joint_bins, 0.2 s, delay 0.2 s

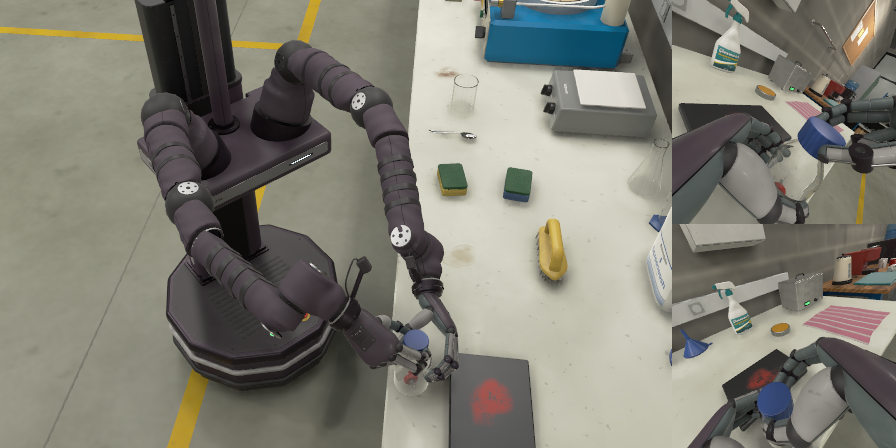R joints 23 78 66 30 130 -43 -161, 890 -125 139, 15 70 -70, 98 -22 -1, 40, tips 15 11 140, 24 66 140, 6 66 141, -9 36 57, -23 36 51. L joints -6 77 23 44 11 2 17, 888 -118 60, 27 -87 -42, -96 -29 0, 62, tips 15 -3 140, 21 -79 141, 4 -80 141, -13 -79 136, -28 -75 121. Torso joints 527. Camera 1390 -688 1209, -56 43 -71, 61 79 -1

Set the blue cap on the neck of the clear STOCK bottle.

109 100 77 152 102 144 221 56 128 128 128 128 128 128 128 128 128 128 128 128 128 128 128 128 128 128 128 128 128 128 104 128 128 128 128 128 128 128 128 128 128 128 128 128 128 128 128
